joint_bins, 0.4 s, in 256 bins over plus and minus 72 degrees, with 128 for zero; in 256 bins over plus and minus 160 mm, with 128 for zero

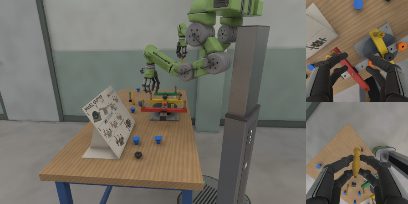R joints 26 50 55 8 120 147 -81, 603 -452 369, 0 0 -100, -100 7 0, 11, tips 19 -14 147, 18 13 147, -18 7 144, -18 -6 144. L joints -3 -39 96 56 118 151 -150, 432 178 215, 0 -1 -100, -1 -100 1, 45, tips 18 31 146, 18 -30 147, -18 -31 147, -18 31 147. Torso joints 832. Base. Camera -398 1115 572, 62 -71 -33, -76 -65 -2

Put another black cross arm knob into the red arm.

128 128 128 128 128 128 128 0 128 127 128 128 129 129 128 128 128 128 128 128 158 134 125 126 127 129 133 93 128 128 128 128 128 128 128 128 128 128 128 128 128 128 128 128
